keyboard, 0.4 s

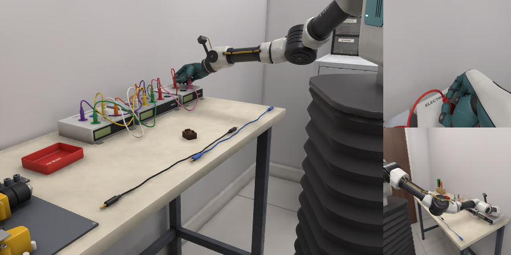R -71 322 1444, -77 59 -24, -30 -1 95, 0, tips 18 35 107, 18 57 108, 6 44 67, -10 42 59, -21 40 53. Base. Camera 390, 0 33 94, 100 1 0

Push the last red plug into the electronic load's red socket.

> a5 r13 z6 thumb -1 -6 2 index -1 6 3 middle 0 0 1 ring 0 -1 3 little 0 -1 3
